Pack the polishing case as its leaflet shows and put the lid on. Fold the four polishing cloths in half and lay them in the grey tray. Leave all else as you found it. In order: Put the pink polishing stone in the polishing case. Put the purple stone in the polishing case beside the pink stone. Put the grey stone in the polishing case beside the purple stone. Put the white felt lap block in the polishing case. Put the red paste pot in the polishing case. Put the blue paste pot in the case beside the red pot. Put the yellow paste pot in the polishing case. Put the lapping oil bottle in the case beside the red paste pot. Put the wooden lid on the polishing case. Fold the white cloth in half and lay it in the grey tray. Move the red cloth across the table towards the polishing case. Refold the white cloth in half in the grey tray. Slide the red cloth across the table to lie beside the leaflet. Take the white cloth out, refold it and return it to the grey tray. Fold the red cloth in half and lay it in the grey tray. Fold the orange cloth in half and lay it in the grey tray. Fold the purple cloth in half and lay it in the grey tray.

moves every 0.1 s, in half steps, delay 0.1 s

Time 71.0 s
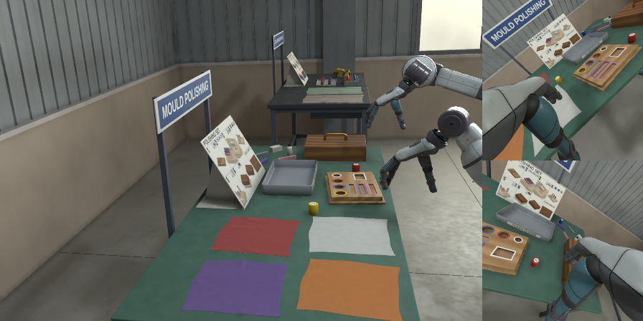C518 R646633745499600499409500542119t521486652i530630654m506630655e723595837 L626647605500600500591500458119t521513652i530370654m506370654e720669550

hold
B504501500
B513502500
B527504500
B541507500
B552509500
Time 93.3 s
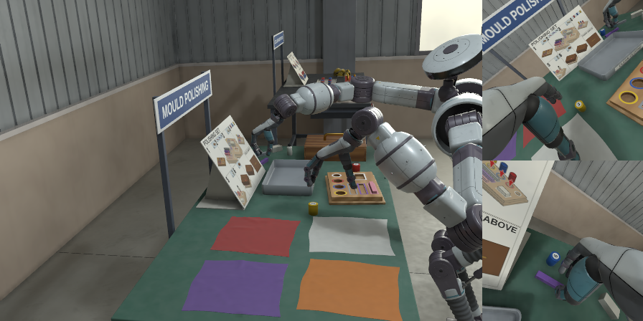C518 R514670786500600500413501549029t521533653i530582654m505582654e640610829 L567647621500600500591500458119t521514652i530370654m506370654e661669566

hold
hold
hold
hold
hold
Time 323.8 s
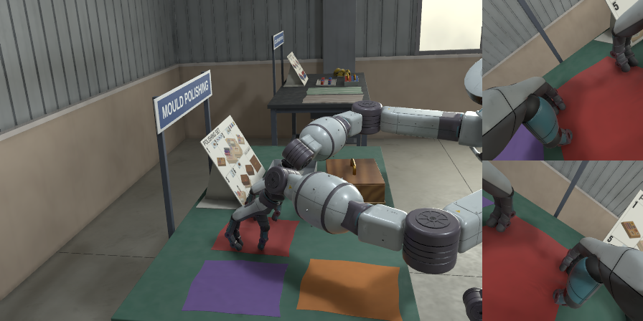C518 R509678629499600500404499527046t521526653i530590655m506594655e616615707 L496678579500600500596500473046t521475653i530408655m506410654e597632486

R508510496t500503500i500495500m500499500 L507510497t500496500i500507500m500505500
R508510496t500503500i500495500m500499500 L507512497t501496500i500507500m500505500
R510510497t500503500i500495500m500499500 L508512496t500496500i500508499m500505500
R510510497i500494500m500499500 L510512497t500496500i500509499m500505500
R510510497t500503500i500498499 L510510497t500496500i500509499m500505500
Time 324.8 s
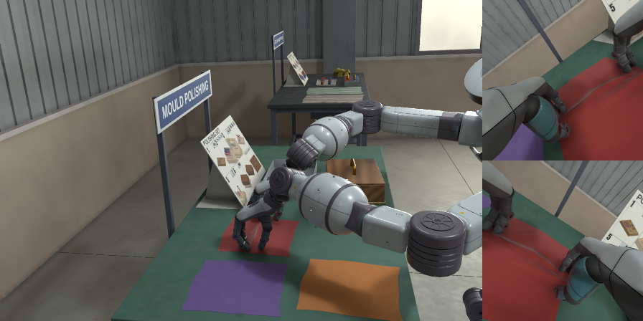C518 R512678628499600500404499527038t522534653i530588655m506597655e616615708 L499678578499600500596501473022t521463653i530417655m506426655e598633483

R508510499i500499500 L508510496t500497501i500506500m500505500
R508510499t500501500i500501500m500499499 L508512496t500496500i500508499m500506500
R510510497 L508512496t500495500i500509499m500506500
R510510497t499501501m500499500 L510512497t500494500i500510499m500506500
R508510499i501500500 L510512497i500508499m500502499
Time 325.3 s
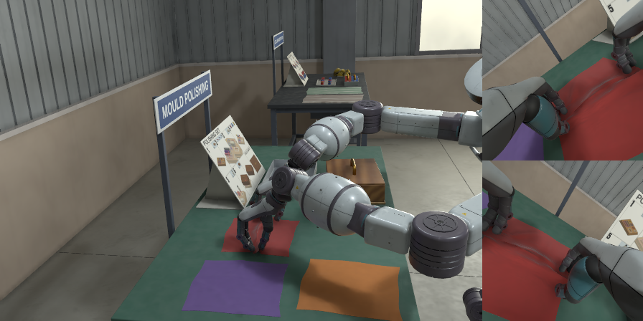C518 R514678628499600500404499527035t522538653i530588655m506598654e617615709 L500678578499600500596501473010t521458653i530423656m506433655e599633482

R507508497t500501500 L508510496t500495500i500507500
R507510497t499501500 L508510496t500495499i500507499
Rt499501500i499500500m500499500 Lt500495500i500509499
Rm500499500 Lt500495500i500511498
Rm500499500 L501512498t500496500i500510498
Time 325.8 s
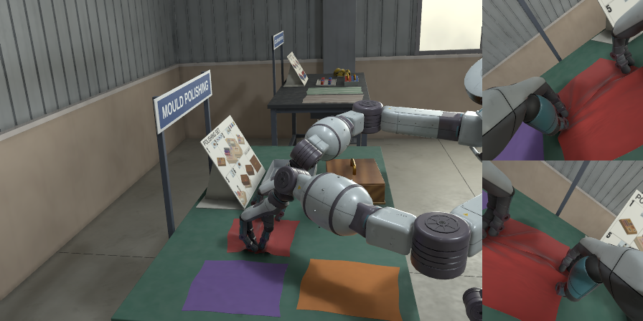C518 R515678627499600500404499527033t522541653i530588655m505601655e617615709 L502678578499600500596501473000t522450653i530429656m506435654e600633481

Rt500501501 Lt500496498m500501499
Rm500499500 Lt501487495i499513495m500505498
Rt500501500 L501510498t502479492i499518493m501507497
Rt500503500 Lt503478491i498520492m501507497
Li498519492
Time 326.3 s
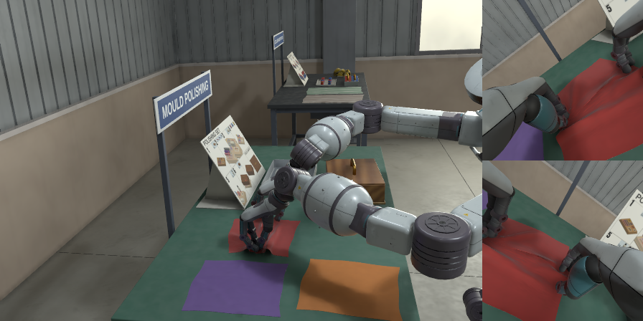C518 R516678627500600500404500527031t522543653i529588655m505602655e617615709 L502678578499600500596501473000t521445652i531434656m506437653e600633481

Lm500506497
Rt499503500
Rt500504500
hold
Rt500505499
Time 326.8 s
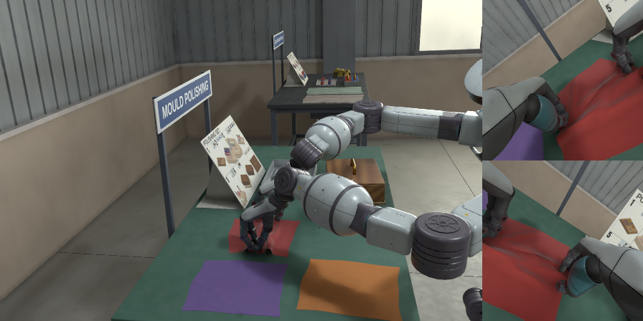C518 R516678627500600499404500527029t521545654i529588655m505601655e617615709 L502678578500600500596500473000t520444652i530434656m505438653e600633481

Rt500506499
hold
Rt500491500i500496500m500481500
R496510502501500498500t500478498i500499500 L496510499498500496500t503491496i500509496m500498500
R496508502t500474497i500501500m501483499 L493510500t502512500i500491499m500485501
R497510500t500484498m501489498 L492510501498500496500t502520501i500482500m500481501
R497510500500500497500t500498500 L492508501t502523502i500477500m500478501
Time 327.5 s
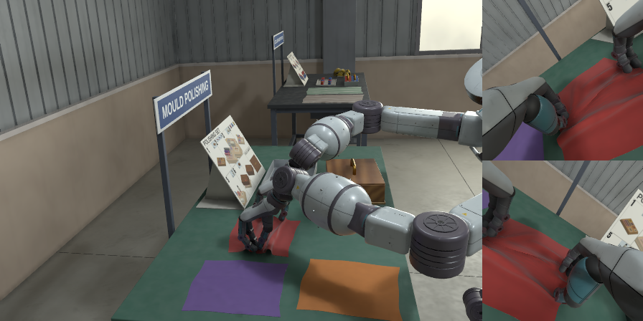C518 R515678627500600500404500527040t521525652i529587654m506585655e617615709 L501679578501600500596499473000t521450652i530433654m505429654e599633482

R496508502t500504501m500500499 L492508501t500520501i500477500m500484501
R494508501i500499500m500499500 L489508502i500481499m501488500
R493508503t500506500i500496500 L489508502t499505500i500486500m501492501
Rt500501501i501503501m500507501 L489508502t499503500
R496508502i501505501 L490508503t499502500i500496501
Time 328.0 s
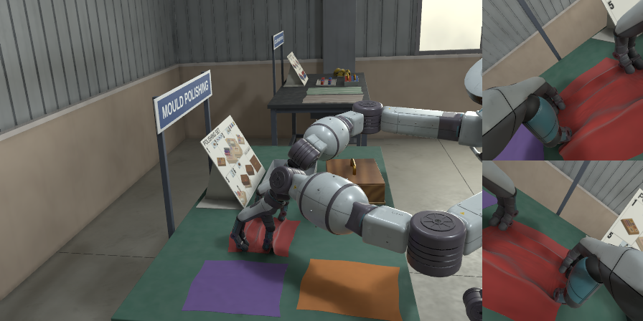C518 R515678628501600500404501527033t522529653i529583654m506580654e617615708 L500679578501600499596498473044t522472653i530406653m506411653e598633483

R496508502i501507501 L490508503t500492499i500499501m500498501
R494508501i500507501 L489508502t501484497i500507500m500502500
R493508503i500507501m500502501 L489508502t502477495i500512499m500506499
R493508503i500508501 L489508502t502481495i500512499m500506499
R493508503 L492508501t499515503i500501501m499498501
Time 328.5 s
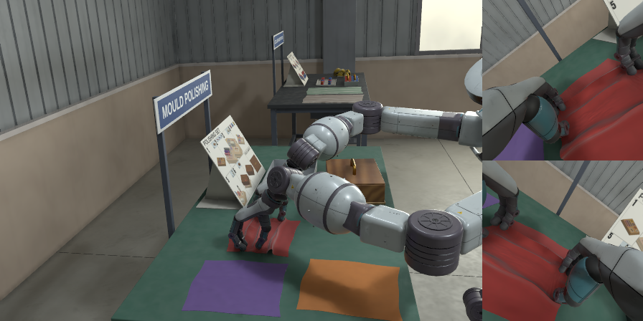C518 R514678628501600500404501527039t521527654i530586654m506587654e616615708 L498679579501600499596499473020t523454649i530413653m506414653e597633485

R493508503i500508501m499502500 L492506501i500497502
L492506501i500495502
R493508503m499502500 L489508502i500494502
R493508503 L488508504i500494501
R492508504 L488508504i500493501
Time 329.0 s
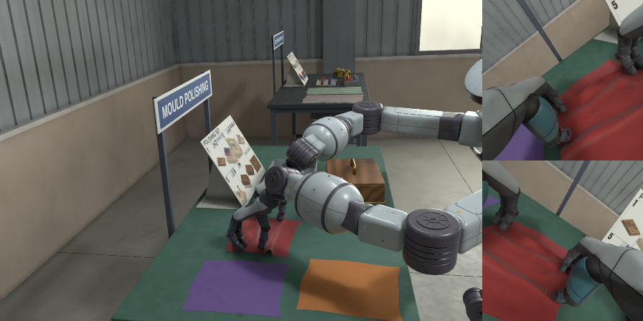C518 R513678628501600500404501527041t521527654i530588654m505589654e616616708 L496678579501600499596499473038t521472653i530416654m506412654e597633486

Rm501500500 L489510502i500492501m500498501
R493508503i500506501 L489508502i500492501
R493508503 L489508502
Rm500499500 Li500493501
Lm501498501
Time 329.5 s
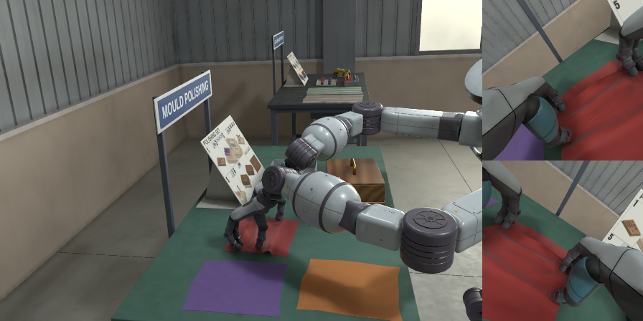C518 R512678628501600500404501527041t521527654i530589654m506589654e616616707 L494678580501600499596499473040t521472653i530412655m506412654e596633488

Li501494501
Ri501505501
hold
Li500496501
hold
Lm499499500
Li500497500
Rt500504499i500498500m500497500 Lt500496500i500504500m499504500
R497504500t500505499m500499500 L497506500t501496499i500504499m500502499
R497500500t501514497i499493499m500497499 L497504500t501489498i500509498m500504499
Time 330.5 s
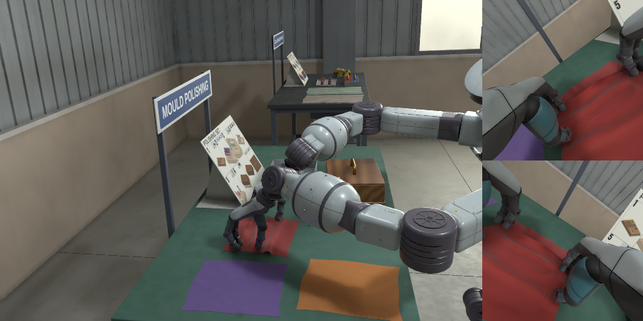C518 R512678628501600500404501527038t522529653i530588654m506587654e616616708 L494678580501600499596499473038t521471653i530412655m505413655e596633488

R499494502t502521495i499487497m500494498 L500500500t502482496i500514497m501506498
R499490502t502521495i500486497m500493498 L501496498t502480495i500516496m500507498
R497490500t499490502i500504501m500501501 L501492498t499508502i500496501m500499501
Ri500509503m500503502 Lt498514504m500497502
Rt498484504i500508502
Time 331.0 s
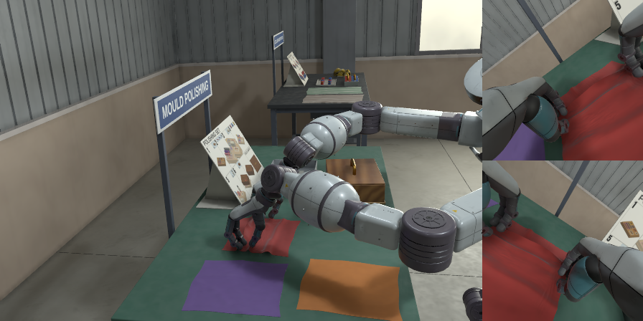C518 R511677629502600500404502527019t522542651i530580653m506583653e616615707 L494677580502600499596498473019t522459651i530422653m506418654e595633488

Li500497501
R497502500 L502502501
R487508501 L507504500500500503500
R482514502500500503500 L510508500
R487514501 L506510499
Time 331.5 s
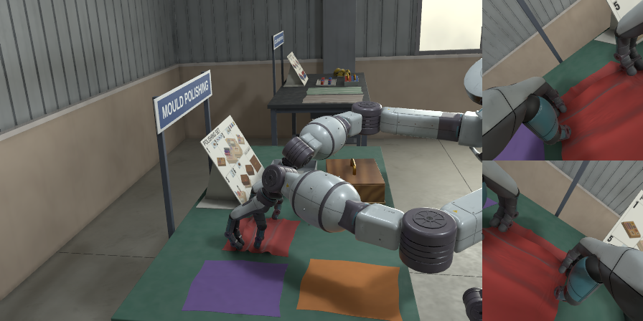C518 R510678629502600500404502527032t521532653i530584654m506584654e616615707 L495678580501600499596499473032t521468654i530416655m506416655e596633488

R496510499 L502510501
L500510500
Rt501501500 Lt501501500
Ri500501501
Li500501500
L499508502
R499508502
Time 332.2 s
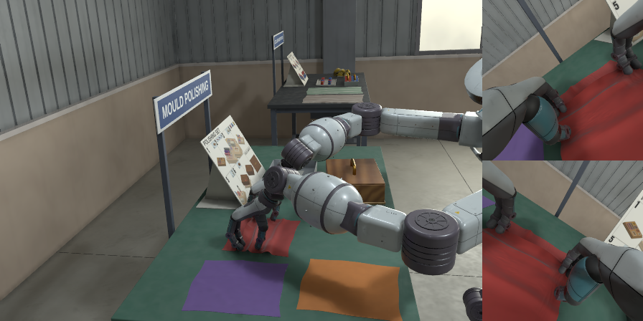C518 R509678629500600500404500527032t521531653i530583655m506584654e615617706 L495678580500600500596500473032t521468653i530415655m506416655e596634487

Ri501502500 Lt501502500
Rt502502499i501503500
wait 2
R498506499
Ri500503501 Lt501500500
Rt500499500i500502500m500499500 Li500502500m500501500
Rt499502500i500497500m500496500 L500508500500500500500t500496500i500505500m500505500
Rm500495500 Lt500495500
R500508500t499503501m500495500 L502510501500500500500i500506500m500505500
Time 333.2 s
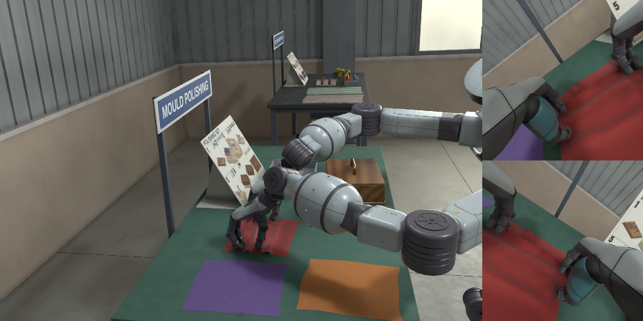C518 R509678629500600500404500527029t522533653i530583654m506582654e615617706 L495678580499600500596501473030t522468653i530417655m506419655e596634487

R500508500t500503500i500496500m500495500 L500510500t500495500i500506500m500505500
Rt500504500m500495500 Lt500495500i500506500m500505500
Rt500504500i500496500m500495500 L496508499t500494500i500506500m500505500
Ri500495500m500495500 Lt500493500i500507500m500505500
Rt500505500i500495500m500495500 Lt500492500i500506500m500505500
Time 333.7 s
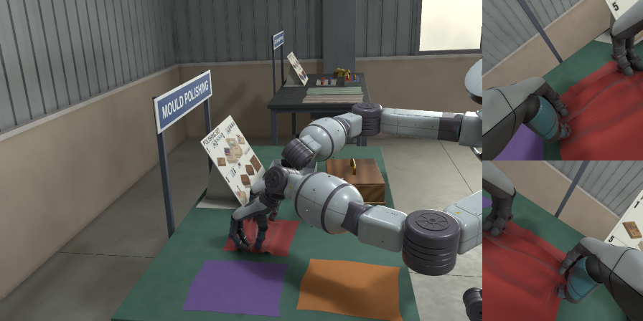C518 R509678629500600500404500527020t522536653i530580655m506574654e615617706 L495678580500600500596500473018t521465654i530427655m506427655e597634486

Rt500505500i500493500m500495500 Lt500490499i500507500m500506500
Rt500505500i500493499m500495500 Lt500488499i500507500m500506500
Rt500505500i500491499m500495500 Lt500488499i500507499m500506500
Rt500505500i500491499m500495500 Lt500488499i500506499m500506500
Rt499506500i500494500m500495500 L497508500t500488498m500505499
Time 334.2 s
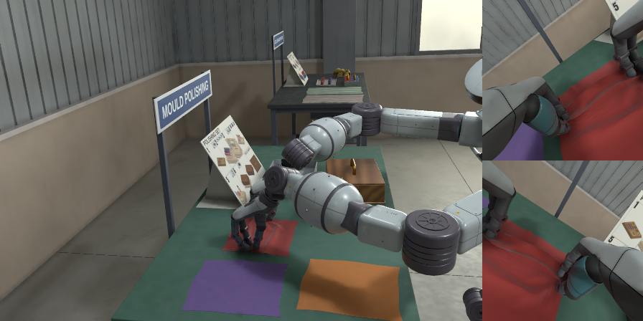C518 R509678629500600500404500527006t522542654i530571655m506567655e615617706 L495678580500600500596500473002t521458655i530437655m506436655e597634486

R497508500t500506500i500494500m500494500 Lt500487498
Rt500502499i500494499 Lt501484496i500506498m500503498
Ri500494499 L494510501t502476492i499511496m500506497
Rt501511497i499496498m500497498 Lt503468488i499517493m501508496
Rt501519494i499492496m500495497 Lt503468488m501508496
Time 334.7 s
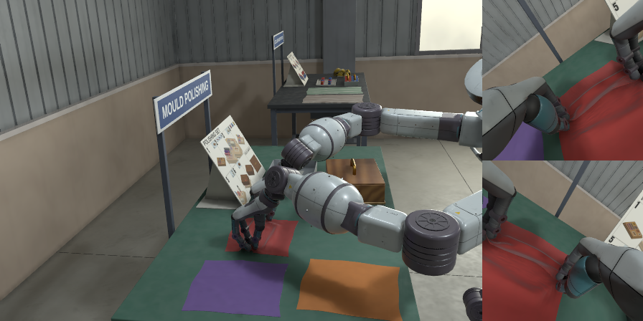C518 R509678629500600500404500527000t522545654i530562654m506560655e615617706 L495678580500600500596500473000t521455655i530439655m506440654e597634486

Rt502527491i499488494m501493496 L497508500
Li492511495
hold
Li494513494
Li497516493
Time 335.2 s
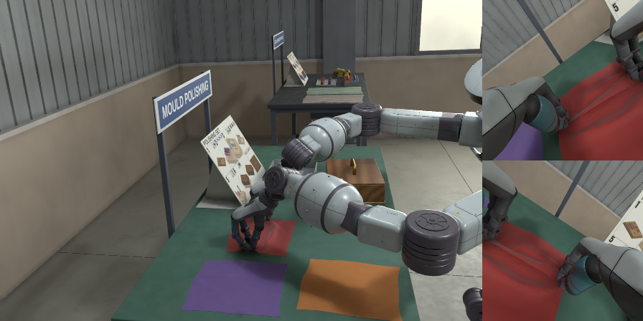C518 R509678629500600500404500527000t521552653i530562654m507557653e615617706 L495678580500600500596501473000t519452654i531439654m506439654e597634486

L498508499
hold
R499502502 L498504499
R499498502 L498500499i496516493
R499490502 L498492499
R499482502i499486494 L498484499
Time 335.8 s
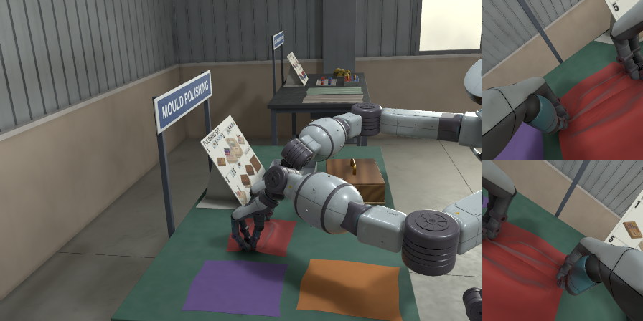C518 R509678629500600500404500527000t521552653i530563654m507557653e615617706 L495678580499600500596501473000t517452654i528438655m505436656e597634486

R500474500 L498478499
R500470500t503521491 L500472500
R500468500i498486494 L500470500
R500470500 L500468500
R500470500e500482497 L498468499
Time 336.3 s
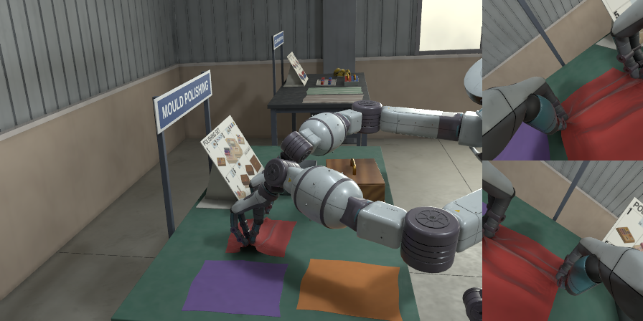C518 R509671629500600500404500527000t521552652i530563654m507557653e615614706 L495672579500600500596500473000t515452654i526437655m505434657e596632486

R500470500t502514495i499490496m500501499e501478498 L500470500
R500472500 L500474500
R500476500t501511496i500492497m499502500 L500476500
R500484500t501507497i500495498m499502500 L498482499
R498488499t500499500i500499500m499504502 L498488499
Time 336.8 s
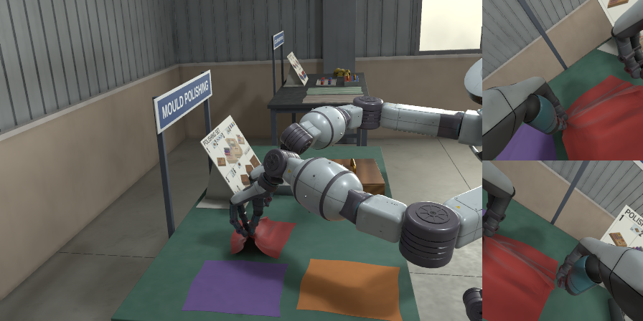C518 R509664629500600500404500527000t521552652i530564654m506560653e616610706 L495665579500600500596500473000t515452654i526437655m505434657e596629487

R498494499i500499500 L500494500
Ri500499500
Rt501501499m500501500
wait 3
R497500500 L501504498
R494502501t501499500i500503500m500503500 L501508498
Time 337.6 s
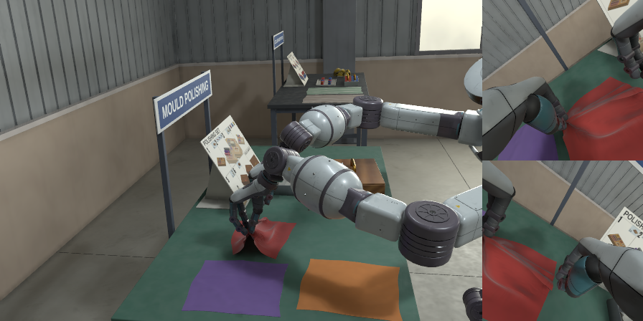C518 R509663629500600500404500527000t520549652i531564655m505563654e616609706 L495664579500600500596500473000t515452654i526437655m505434657e596628487

R492504501t501493501i500509501m500509501 L505514496
R490506500500500497500t501488501i501516502m500514501 L507520497e502500494
R487508501i500512500 L509526494
R486508500500500497500t500494500i499506499 L509528494
R483508500500500497500i499501499 L509528494
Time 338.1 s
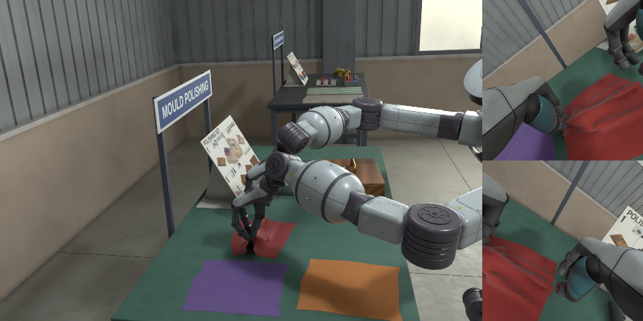C518 R506665629502600500404502527019t521538653i531578655m505577655e615611704 L496668578500600500596500473000t515452654i526437655m505434657e597629485

R484508499498500496500 L511528495
R484510501e491498484 L509526494
R487508501500500497500e493496485 L506522495
R490504500 L505516496
R494504501 L507514497
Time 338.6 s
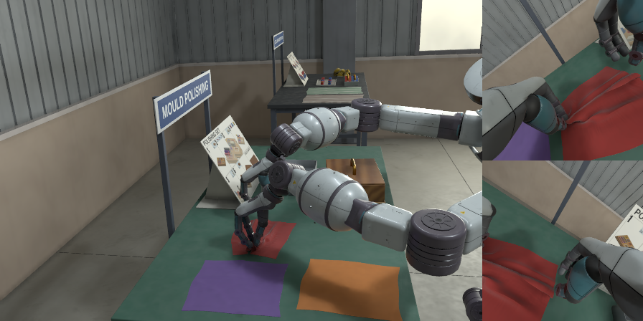C518 R502666629505600499404505527021t521537653i530579655m505578655e613611701 L498674577499600500596501473000t515452654i526437655m505434657e598632483

R496502502500500500500 L503508500
hold
hold
hold
Lt509474490i503517493m501512493
Lt508486495i503507497m501504496
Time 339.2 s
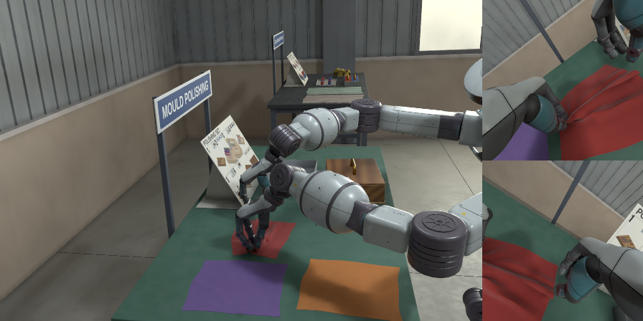C518 R502667629505600499404505527021t521537653i530579655m505578655e613611700 L499676577500600500596500473000t515452654i527437655m505434657e599632482

Lt505503498i501489501m501491498
Lt503511500i499483502m501485500
Lt504513501i499483500m501487500
Li499491499m500493500
Lt500503500i499498499m500499500
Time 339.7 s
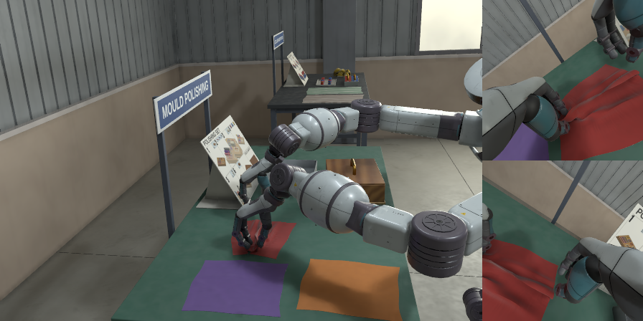C518 R502667629505600499404505527021t521537653i530579655m505578655e613611700 L499676577500600500596500473019t521461653i530422655m506421655e599632482

Li500501500
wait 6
R497502498 L500496500
R494504498 L500490500
R490506498500500497500 L498482499
R487508498 L497480498
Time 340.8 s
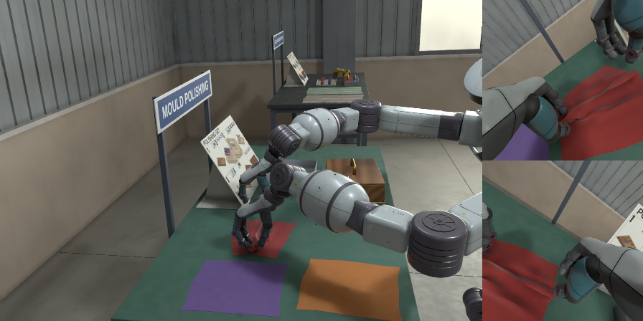C518 R501667629505600499404505527021t521537653i530579655m505578655e612612699 L499675577500600500596500473020t521462653i530422655m506422655e599632482

R485510497 L491478499500500497500
R485512497 L486480500499500494500
R482512497498500499500 L477486501497500493500
R482512497500500497500 L473494501497500493500
R482510497 L471502499497500493500
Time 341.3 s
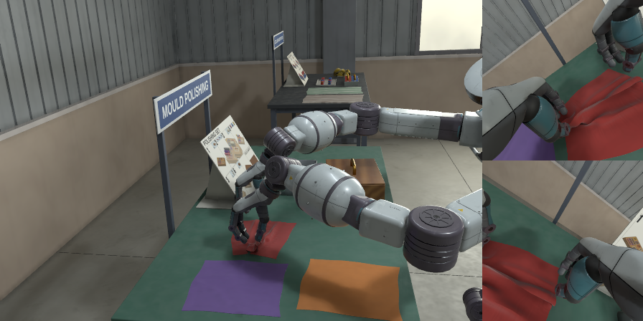C518 R498669628507600498404507527021t521537653i530579655m505578655e611613696 L496670577503600499596497473020t521462653i530422655m506422655e597630485

R486510495 L474504502497500493500
R490508498498500499500 L480504501499500494500
R492506497 L486502502498500496500
hold
L498500499
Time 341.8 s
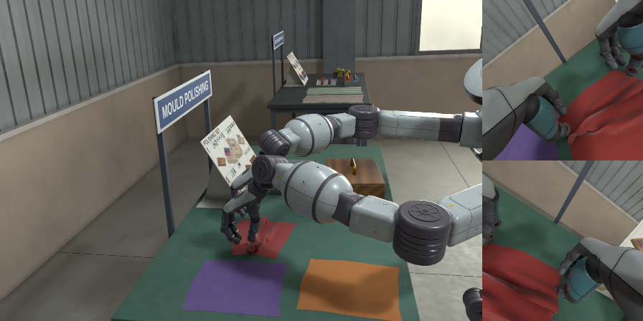C518 R494672628509600498404509527021t521537653i530579655m505578655e609615692 L491671577508600498596491473020t521462653i530422655m506422655e593630492

hold
hold
hold
hold
R499504502 L497504500
R500508500 L497510500
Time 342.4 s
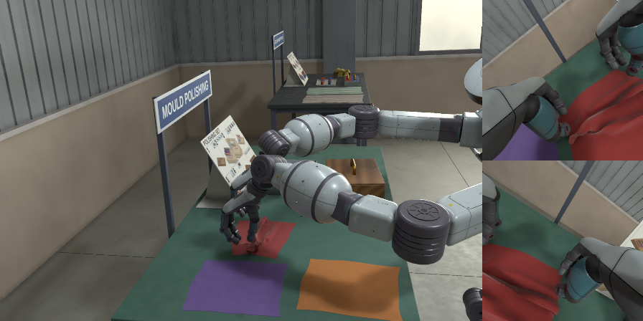C518 R494672628508600498404509527021t521537653i530579655m505578655e609615692 L491671577508600497596491473020t521462653i530422655m506422655e593630492

R500516500 L499518502
R500520500 L500526500
R500524503 L500530500
R500526503 L499530502
R500524500 L499526502
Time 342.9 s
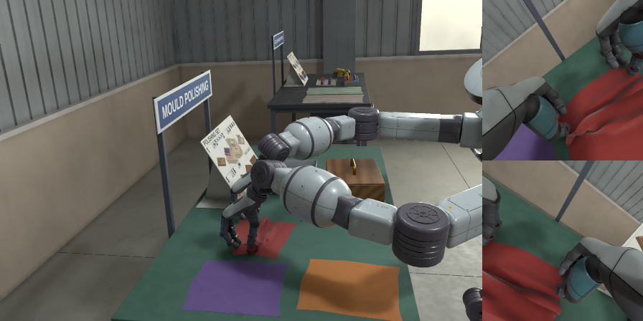C518 R494675628508600498404509527021t521537653i530579655m505578655e609617692 L490675577508600497596491473020t521462653i530422655m506422655e593632492

R500520500 L499522502
R501516498 L500516500
R501512498 L500514500
R500510500 L500512500
R498508499i500499500 L498510499
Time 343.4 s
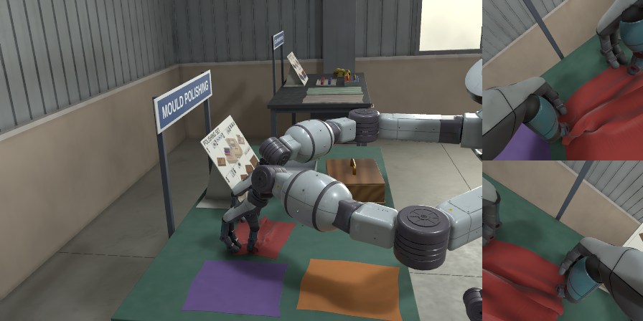C518 R494678628507600497404508527021t521537653i530579655m505578655e609619692 L490678577507600498596492473020t521462653i530422655m506422655e593634492

hold
Rt500501500 Li500499500
L500508500i500498500
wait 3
R498506499 L497508500i501498501
R497506500i499500500 L492508501
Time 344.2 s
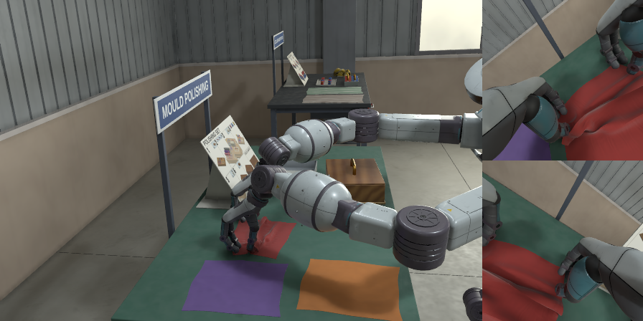C518 R494678628508600498404508527019t521538653i530578655m505578655e609619692 L490678577508600497596492473020t521462653i530422654m506422655e593634492

R494506501 L488508504
R492506501i500501500 L484506506i500496501
R489506502 L481506506i500495502
R488506504 L479506505i500494502m499498500
R488506504i500504501m501501500 L478508504i500494502
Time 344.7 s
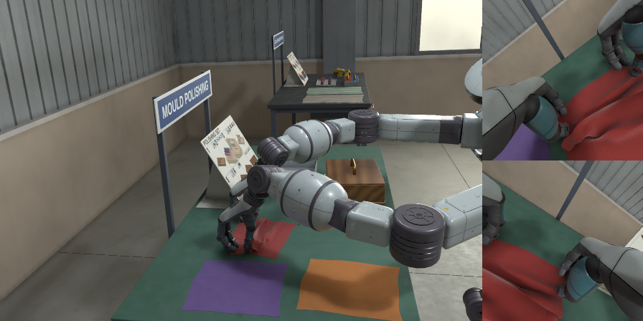C518 R493678628508600498404509527018t521538653i530576654m505577655e609620691 L487678578508600497596491473018t521462653i530425654m506423654e592634495

R488506504m501502500 L478508504i500493502
R488506504i500505502 L478508504i500492502
R488506504m500501500 L478508504m501500500
R488508504i501506502 L478508504i500491502
R488508504 L477508506
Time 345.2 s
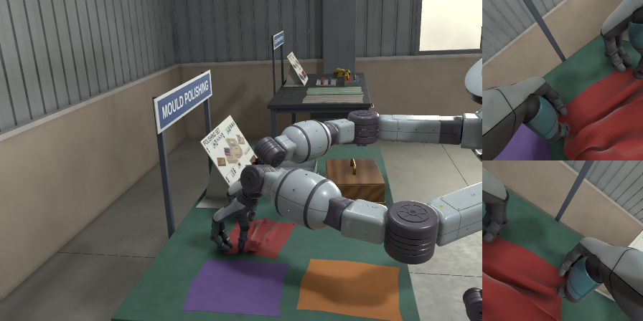C518 R491678629508600497404509527019t521538653i529575654m506579654e608620689 L482678579508600497596491473019t521462653i530425654m506421654e590634499

R486508502i501508502 L477508506i500490501
R486508502 L477508506
R486508502i500509502 L477508506
R487508505i500510502 L477508506i500492502
R487508505 L477508506t500499500i500494501
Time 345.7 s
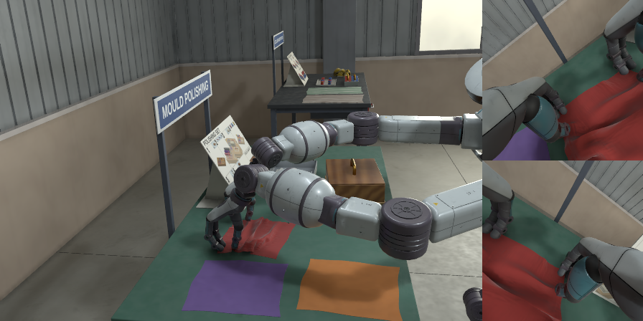C518 R488678629508600498404509527019t521538653i530576654m506579654e607620687 L478678581508600497596491473021t521462653i530421654m506421654e588634504

R487508505i500510502 L478508504t501495499i500501500m500501500
R486508502 L477508506t501490498i500504499m500502499
R486508502 L478508507t501490497i500505499m500503499
R488508504 L478506507i500502500
R487508505 L479506505t500499500i500498501
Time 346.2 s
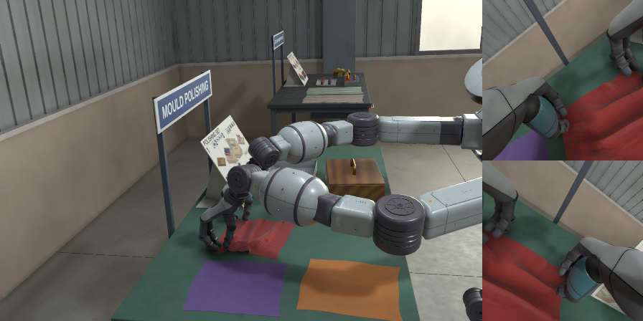C518 R486678630508600497404509527020t521538653i530578654m506579654e607621685 L473679582508600497596491473006t522453651i529428652m506425653e586634509

R487508505 L478506504t499503501i500496501m500498501
R488508504 L478506504t499505502i500495502
R488508504 L478506504
R487508505 L478508507t500503501
R487508505i501507501 L477508506m500499501
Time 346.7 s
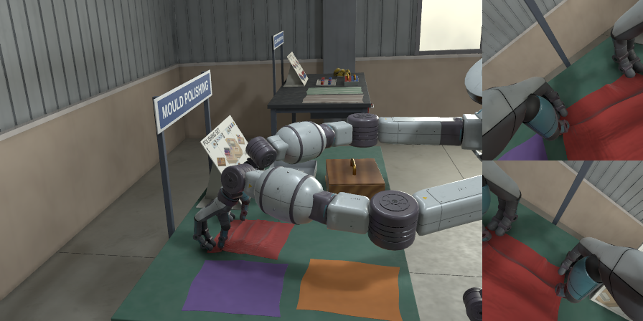C518 R484678631508600497404508527021t521538653i530579655m506579654e606621682 L468678583508600497596491473009t521456652i529428653m506425653e584633515

R488508504 L477508506
R486508502 L477508506
R486508502 L479508505
R488508504i500505502 L482508505t500501501
R490508503 L483508503
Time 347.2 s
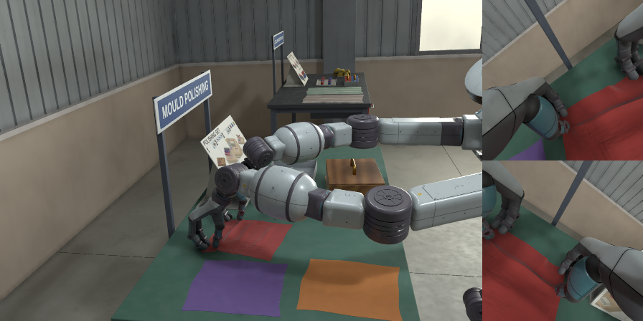C518 R481678631508600498404508527021t521538653i530580654m506579654e605621679 L464678584508600497596491473010t521457652i529428653m506426653e583632522

R492508501 L486508502
R493508503 L489508502m500499501
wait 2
Lt500499500
hold
Ri500506501 Li500495502
hold
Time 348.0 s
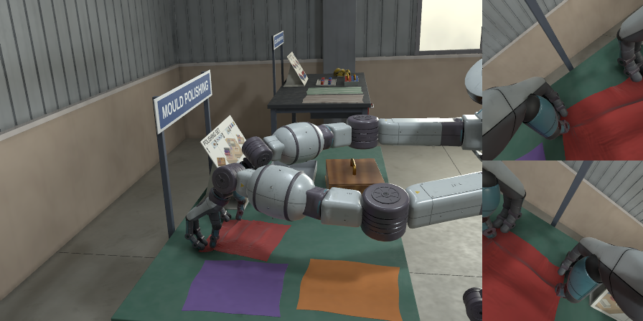C518 R480678632508600498404508527020t521538653i530578655m506579654e605622678 L462678585508600497596492473010t521457653i529428653m506426653e582632525

Rt500498500i500508501m500501500
R496504502t500494500i500513500m500505500 L497504500t500505500i500491502m499494501
R497498500t500491500i500517500m500508500 L498500499t500514500i500483502m499486501
R500492500t500490500i500520500m500510500 L501492498t500519500i500480501m500482501
R507484497t500489500i500518499m500511500 L505486496t500516500i501481501m500485501
R515478496502502501500i500504500 L513480495500502500500i501487500m500491500
R525478493502504501500i500495500 L522476493502504501500i500496500m500497500
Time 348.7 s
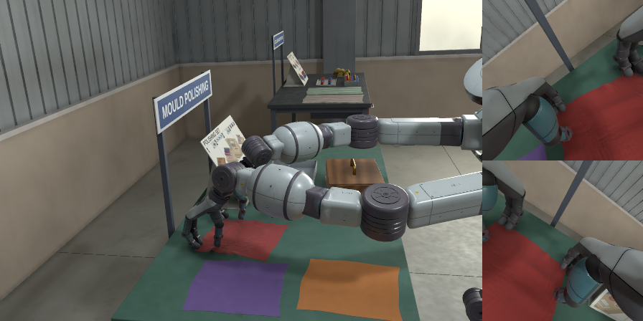C518 R480676632508600498404509527049t521526653i530600654m506590654e605621679 L462677585508600497596491473046t521475653i530409655m506408655e582631524

R530486492500504503500i500492500 L529482491503504502500i500501500
R534494490500506503500i500495500 L532492489502504504500
R537500489500506503500 L535500488500506503500
R537500489500506503500e508492530 L535500488500508503500
R537498489500506503500e509488529 L535498488502508501500
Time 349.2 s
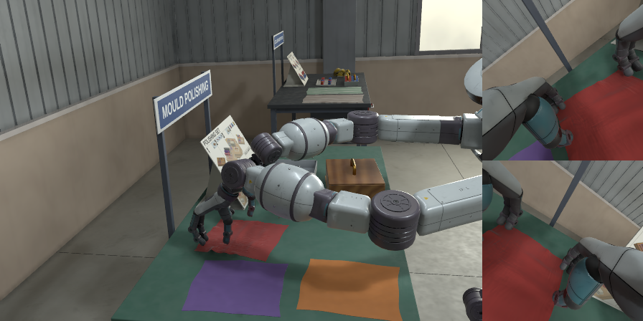C518 R488673629505600498405506531052t521522653i530595654m506594654e607619687 L469674582505600498595494470053t521478653i530406655m506405655e585633512

R536498491503506502500 L535498488503506502500e516502453
R537500489503506502500 L535498488503506502500
R537502489500506503500 L534498487502506504500
R534504490500506503500 L532504489500506503500
R531508490502506501500 L531508490502506501500
